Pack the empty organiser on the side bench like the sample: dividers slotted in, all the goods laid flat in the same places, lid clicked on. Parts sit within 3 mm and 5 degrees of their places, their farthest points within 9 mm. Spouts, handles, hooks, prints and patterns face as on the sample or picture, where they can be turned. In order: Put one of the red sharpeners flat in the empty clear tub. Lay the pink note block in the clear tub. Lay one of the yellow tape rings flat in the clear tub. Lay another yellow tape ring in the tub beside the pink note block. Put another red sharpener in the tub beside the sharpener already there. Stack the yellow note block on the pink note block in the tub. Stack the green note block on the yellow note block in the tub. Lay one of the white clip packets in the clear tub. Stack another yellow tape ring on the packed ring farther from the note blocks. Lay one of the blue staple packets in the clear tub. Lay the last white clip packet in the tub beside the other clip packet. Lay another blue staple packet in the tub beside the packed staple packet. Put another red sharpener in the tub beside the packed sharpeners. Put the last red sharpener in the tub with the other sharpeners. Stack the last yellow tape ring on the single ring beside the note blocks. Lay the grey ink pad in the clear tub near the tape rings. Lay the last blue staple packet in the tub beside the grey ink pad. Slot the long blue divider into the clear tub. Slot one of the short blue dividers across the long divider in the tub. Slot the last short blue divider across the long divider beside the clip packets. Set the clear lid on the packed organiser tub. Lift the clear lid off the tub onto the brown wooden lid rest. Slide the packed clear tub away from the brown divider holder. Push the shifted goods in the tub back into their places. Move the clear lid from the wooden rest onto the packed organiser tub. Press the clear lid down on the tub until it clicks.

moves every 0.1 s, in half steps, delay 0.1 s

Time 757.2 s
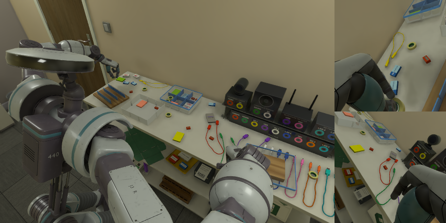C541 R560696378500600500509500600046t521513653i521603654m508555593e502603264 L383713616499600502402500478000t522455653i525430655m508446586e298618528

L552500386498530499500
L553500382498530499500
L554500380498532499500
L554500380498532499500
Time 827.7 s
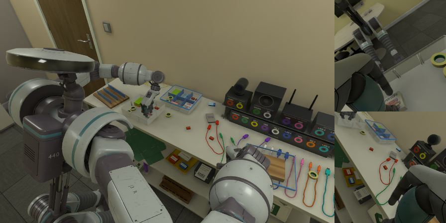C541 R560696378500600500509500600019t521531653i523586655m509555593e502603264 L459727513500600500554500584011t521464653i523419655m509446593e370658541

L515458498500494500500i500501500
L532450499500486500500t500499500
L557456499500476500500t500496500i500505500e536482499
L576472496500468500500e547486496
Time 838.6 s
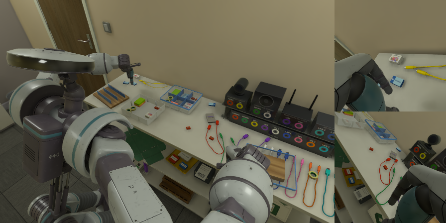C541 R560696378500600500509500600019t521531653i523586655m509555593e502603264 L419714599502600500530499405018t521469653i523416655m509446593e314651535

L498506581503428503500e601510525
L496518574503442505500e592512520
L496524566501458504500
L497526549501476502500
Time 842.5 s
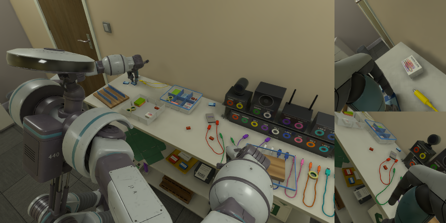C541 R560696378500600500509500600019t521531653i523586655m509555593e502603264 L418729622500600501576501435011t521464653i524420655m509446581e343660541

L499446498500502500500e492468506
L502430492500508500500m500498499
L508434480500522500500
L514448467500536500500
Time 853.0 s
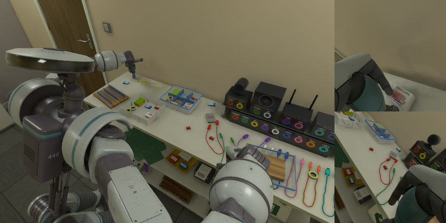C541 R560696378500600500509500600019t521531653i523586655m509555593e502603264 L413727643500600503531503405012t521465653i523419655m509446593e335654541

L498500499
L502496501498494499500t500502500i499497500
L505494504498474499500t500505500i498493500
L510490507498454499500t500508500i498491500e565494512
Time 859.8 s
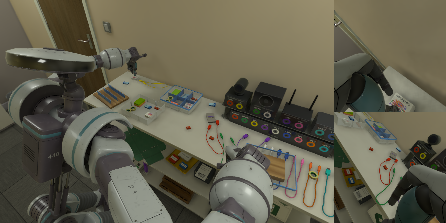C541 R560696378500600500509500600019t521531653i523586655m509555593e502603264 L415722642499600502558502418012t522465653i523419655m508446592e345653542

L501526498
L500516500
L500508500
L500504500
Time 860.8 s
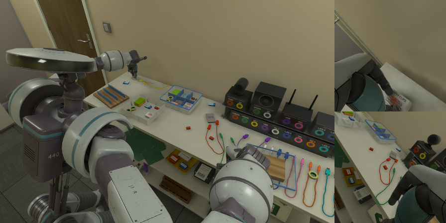C541 R560696378500600500509500600019t521531653i523586655m509555593e502603264 L415727641500600502557502418012t522465653i523419655m508446592e345656542

L481504486
L478504483
L479504481
L478504483
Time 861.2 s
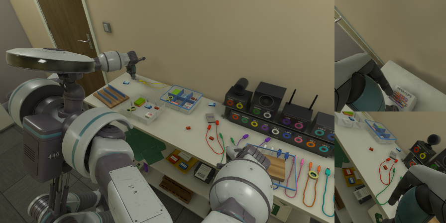C541 R560696378500600500509500600019t521531653i523586655m509555593e502603264 L412727638500600503557502418012t521465653i523420655m508446592e340656541

L482502484
L485498487e480490498
L488498490
L493498496
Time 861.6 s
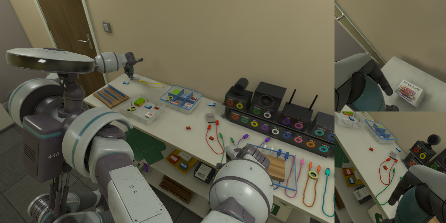C541 R560696378500600500509500600019t521531653i523586655m509555593e502603264 L408728635500600502558502418012t521465653i523419655m508446592e334655540

L499500498
L503494503499496502500t501502500i500498500
L506492506500476500500t500505500i499495500
L508490509498454499500t500508500i499492500
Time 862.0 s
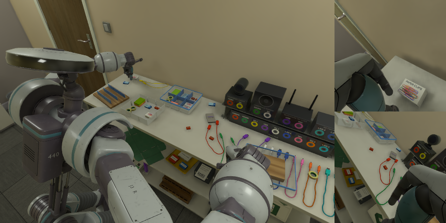C541 R560696378500600500509500600019t521531653i523586655m509555593e502603264 L407727635499600502558502419012t521465653i523419655m508446592e334655540

L510492509498444499500t500507500
L510494507500442500500
L505498506499454502500e572500505
L503498503499472502500
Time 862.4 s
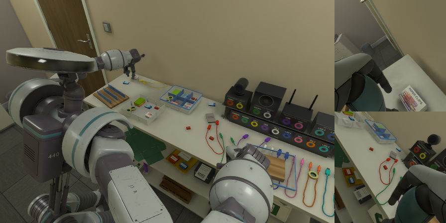C541 R560696378500600500509500600019t521531653i523586655m509555593e502602264 L409725636500600501584501446024t521473653i522412655m508446592e349656542

L499496502499486502500
hold
hold
hold
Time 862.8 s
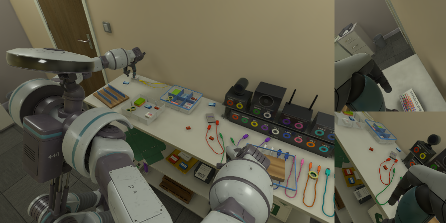C541 R560696378500600500509500600019t521531653i523586655m509555593e502603264 L409725637499600501591501458024t521473653i522411655m508446592e355656542

L500488500
L500472500500504500500
L502456501500514500500
L502454501500526500500t500497500i500503500
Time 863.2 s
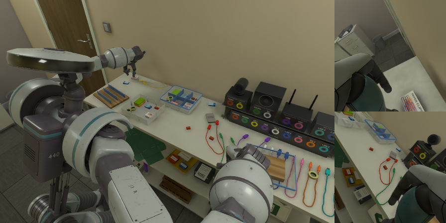C541 R560696378500600500509500600019t521531653i523586655m509555593e502603264 L409721637499600501590501456024t521473653i522411655m508446592e354655542

L505462504500542500500t500494500i500506500
L506478506500556500500i501506500e436480497
L509492505500568500500t500496500i501506500e428482495
L509498505499576498500t500496500
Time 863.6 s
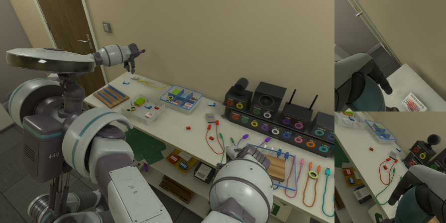C541 R560696378500600500509500600019t521531653i523586655m509555593e502603264 L411714638498600501569502428016t521468653i523417655m508446592e345651543

L510500507499578498500i500503500
L510500507501578498500t500499500i500503499
L511502505501580498500t500496499i500506498m500500499e437494487
L511502505499580496500t500499500i499500500m500500501e445492487
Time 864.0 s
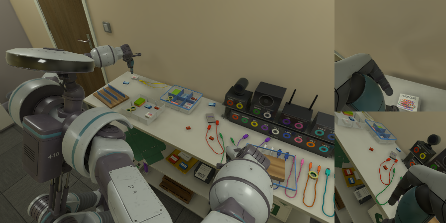C541 R560696378500600500509500600019t521531653i523586655m509555593e502603264 L413714639498600501519501402011t521465653i523421655m508446592e330649540

L512502508499576496500t500498500i500502500m501500500
L512506510501570496500t500496499i500504499m500500497
L515518511501550496500t500500501i500499500m500500501
L515522513499528498500m500500501
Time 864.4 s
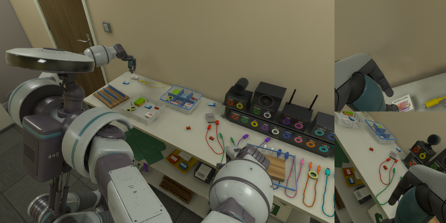C541 R560696378500600500509500600019t521531653i523586655m509555593e502603264 L415715641499600502466501406006t522462652i524425654m509446591e322649538

L512518508499512498500t500502501
L506508502501504498500
hold
hold
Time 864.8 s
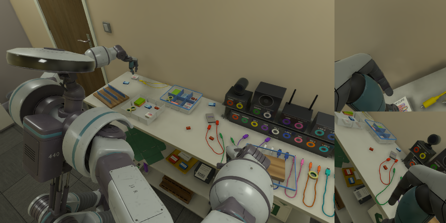C541 R560696378500600500509500600019t521531653i523586655m509555593e502603264 L417718642500600501458501409010t521463654i523421655m509446593e324651539

hold
hold
L502512501
L500524500
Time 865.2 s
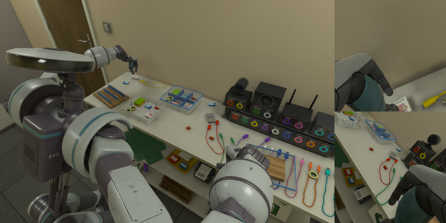C541 R560696378500600500509500600019t521531653i523586655m509555593e502603264 L417718642500600501458501409010t521464654i523421655m509446593e324651538

L500534500
L500536500e508508502
L500534500
L500524500
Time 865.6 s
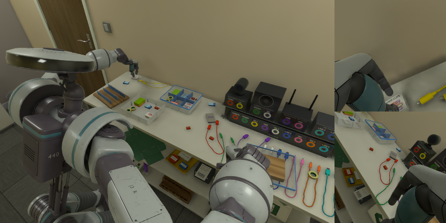C541 R560696378500600500509500600019t521531653i523586655m509555593e502603264 L417725642500600501458501409010t521464654i523421655m509446593e325653538

L498518499
L498508499
hold
L500502500
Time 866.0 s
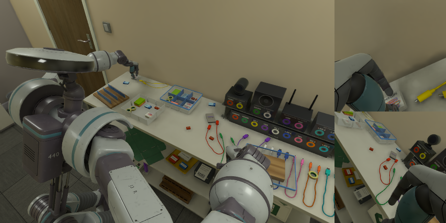C541 R560696378500600500509500600019t521531653i523586655m509555593e502603264 L417728642500600501458501409010t522463653i523421655m509446593e325654538

Lt500497500
Lt500494500i500504501
Lt500494500i501507501
Lt500494500i501505500
Lt500495499i501507499
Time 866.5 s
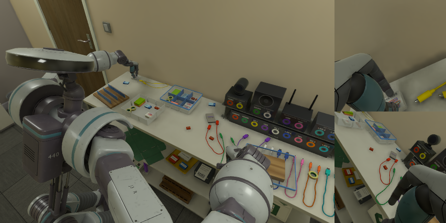C541 R560696378500600500509500600019t521531653i523586655m509555593e502603264 L418727642500600502458502409003t522459654i524424656m509446593e325654538

Lt500496499i501506498
Lt500493497i501509497m500500497
Lt501490497i502512496m500501496
hold
Lm500500496
Lm500500496
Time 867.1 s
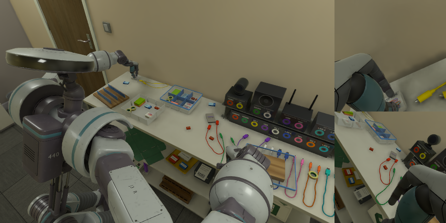C541 R560696378500600500509500600019t521531653i523586655m509555593e502603264 L417728642500600502458502409003t521459654i524425655m509447589e325654538

hold
Lm500500496
hold
L500502500m500500496
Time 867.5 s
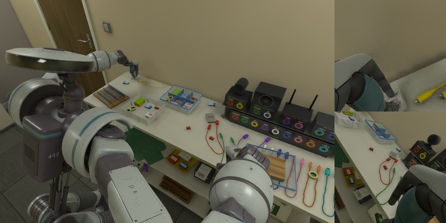C541 R560696378500600500509500600019t521531653i523586655m509555593e502603264 L417728642500600502458502409003t521459654i524425655m509446584e325654538

L500498500
L500488500m500499497
L500474500500502500500
L500460492500510500500
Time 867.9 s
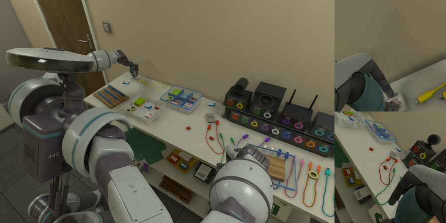C541 R560696378500600500509500600019t521531653i523586655m509555593e502603264 L418726642500600501458501409003t521459654i524425655m509446580e325654538

L504452480500520500500m500499498
L507462463500540500500
L510478447498558499500e471492493
L511494436498570499500e473500492
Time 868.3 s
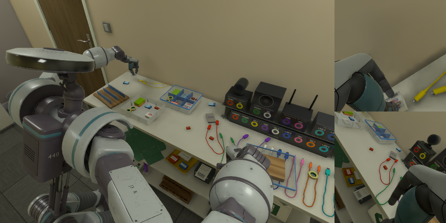C541 R560696378500600500509500600019t521531653i523586655m509555593e502603264 L419718636500600502439502421004t521459654i524425655m509444578e321651538

L512498433498576499500
L513502431498578499500
L514502429496580499500
L514502427496580499500
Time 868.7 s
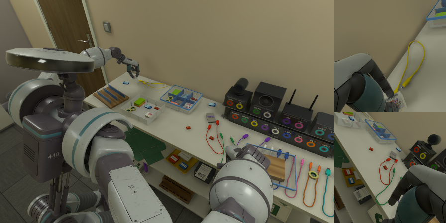C541 R560696378500600500509500600019t521531653i523586655m509555593e502603264 L421717622500600502407501464004t521459654i524425655m509444578e316653536

L516502428498578499500e527510508
L514508433498568501500
L513510439498556501500
L511522445496540501500
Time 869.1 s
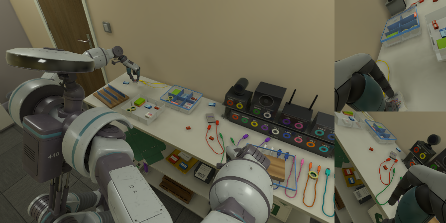C541 R560696378500600500509500600019t521531653i523586655m509555593e502603264 L424718607500600502401500517004t521459654i524425655m509444578e320656536

L510528453498526501500
L507532463498512501500
L504530472
L503524484
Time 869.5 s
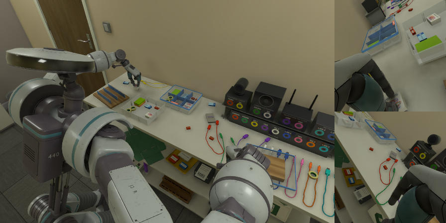C541 R560696378500600500509500600019t521531653i523586655m509555593e502603264 L426724598500600501405500533004t521459654i524425655m509444578e321659536

L500520494
L500514500
L500508500
hold
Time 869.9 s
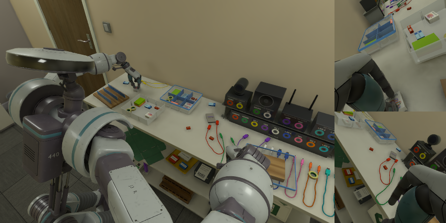C541 R560696378500600500509500600019t521531653i523586655m509555593e502603264 L426728597500600500405500532004t521459654i524425655m509444578e321661536

hold
hold
hold
Lt501490497i501510497m500500501
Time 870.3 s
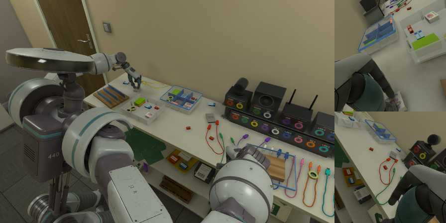C541 R560696378500600500509500600019t521531653i523586655m509555593e502603264 L426728596500600500405500532004t521459654i524425655m509444578e321661536

Lt500496498i500504498m500502504
Lt500503499i499497499m500500507
Lt500506500i499494500m500500512
Lt500506500i499493500m500500510
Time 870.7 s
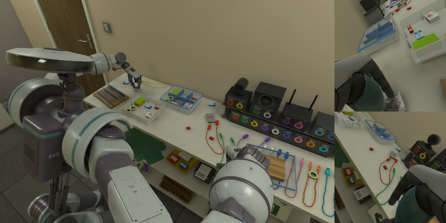C541 R560696378500600500509500600019t521531653i523586655m509555593e502603264 L426728596500600500405500532005t521460653i524424654m509445583e321661536

hold
Li500499500
Lm500500502
hold
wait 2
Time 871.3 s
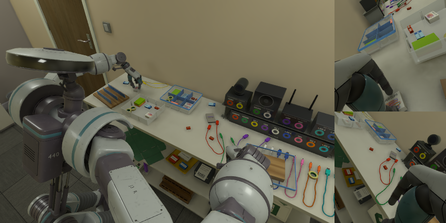C541 R560696378500600500509500600019t521531653i523586655m509555593e502603264 L426728596500600500405500532013t521466653i523419655m509446593e321661536

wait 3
L499486502
L499472502
L500454500500492500500e485478500
L499446498500482500500t500502500i499498500e475470499
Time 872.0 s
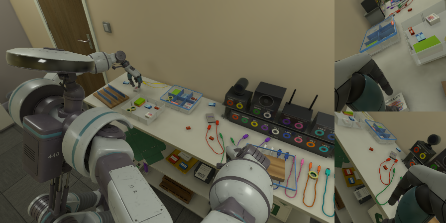C541 R560696378500600500509500600019t521531653i523586655m509555593e502603264 L426724597500600500405500532013t521466653i523419655m509446593e320660536

L501450498500468500500t500505500i499494500e464470493
L502464501500454500500t500507500i499492500
L502482501500440500500
L502492501500432500500
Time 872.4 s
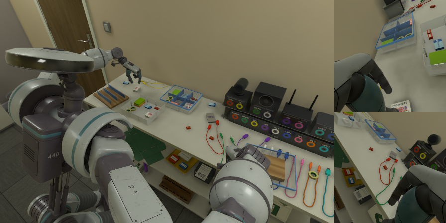C541 R560696378500600500509500600019t521531653i523586655m509555593e502603264 L427715597499600500400499504022t521471653i522412655m509446593e314654534

L502498499501432498500
L502500501501434498500
L502502501501434498500e478502489
L504500501502432499500e490528491
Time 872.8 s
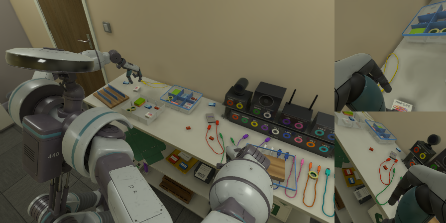C541 R560696378500600500509500600019t521531653i523586655m509555593e502603264 L427714597500600500410500455024t521473653i522411655m509446593e305651532

L502502501502432501500e500548492
L502504501502428501500
L503504503502426501500
L503512503502444501500
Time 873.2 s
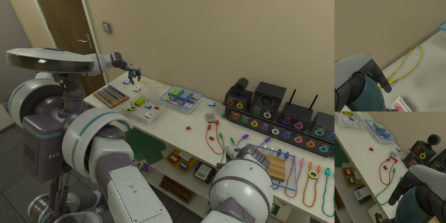C541 R560696378500600500509500600019t521531653i523586655m509555593e502603264 L427714597501600500445501417024t521473653i522411655m509446593e305658530

L503526503501466502500
L502522501501484502500
hold
hold
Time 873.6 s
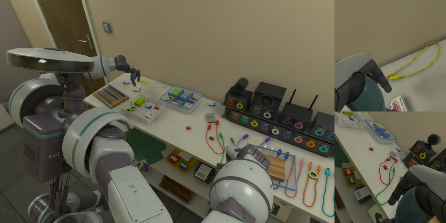C541 R560696378500600500509500600019t521531653i523586655m509555593e502603264 L428718597501600501465501406024t521473653i522411655m509446593e310662531

hold
L500512500
L500526500
L500538500
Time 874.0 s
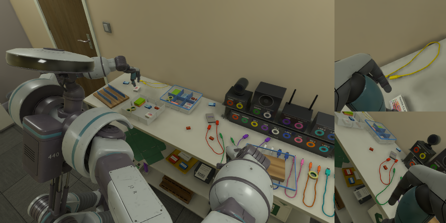C541 R560696378500600500509500600019t521531653i523586655m509555593e502603264 L428719597500600501465501406024t521473653i522411655m509446593e310662531

L500538500
L500532500
L500524500
L500516500
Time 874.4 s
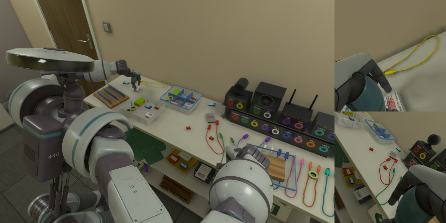C541 R560696378500600500509500600019t521531653i523586655m509555593e502603264 L428727597500600501465501407024t521473653i522411655m509446593e310665531

L500508500
L500504500
L500502500
Lt500496500i500504500
Lt501495500i501505500
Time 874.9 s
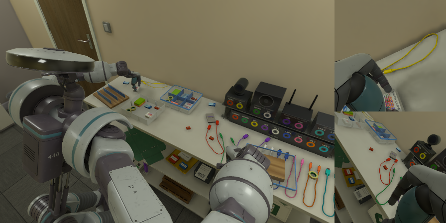C541 R560696378500600500509500600019t521531653i523586655m509555593e502603264 L428728597500600501465501407024t521473653i522411655m509446593e310666530

Li501505500
Lt501496500i501506500
Lt500496500i500506500
Lt500501500i500502500
Lt500497499i500505498m500500498
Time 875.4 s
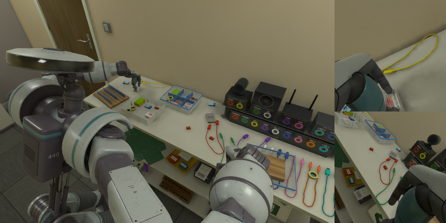C541 R560696378500600500509500600019t521531653i523586655m509555593e502603264 L428728598500600501464501407018t521469653i522415655m509446593e310666531

Lt500493499i501508498m500501496
Lt501491498i502510497
Lm500500496
Li501510498m500500496
Lm500500496
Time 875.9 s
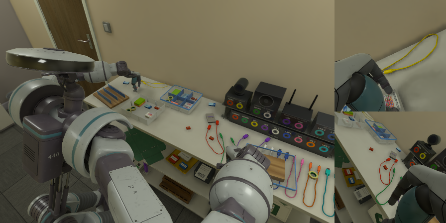C541 R560696378500600500509500600019t521531653i523586655m509555593e502603264 L428728597500600501465501407018t521469653i523415655m509446589e310666531

Lm500500496
hold
Lm500500496
L500502500
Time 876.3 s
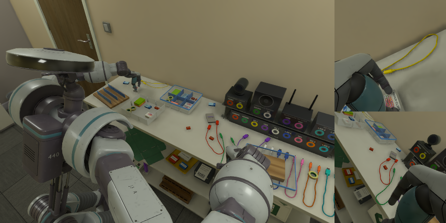C541 R560696378500600500509500600019t521531653i523586655m509555593e502603264 L428728597500600501464501407018t521469653i523415655m509446584e310666531

L500498500m500500496
L500490500
L500478500
L501458498m500498499
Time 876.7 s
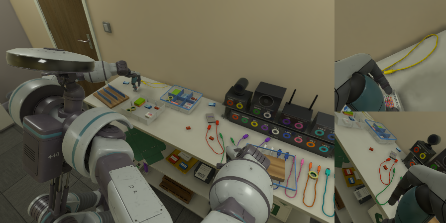C541 R560696378500600500509500600019t521531653i523586655m509555593e502603264 L428727597500600501464501407018t521469653i523416655m509446580e310666531

L502438494500504500500
L504432480500512500500e489470503
L508440461500522500500
L514458435500538500500
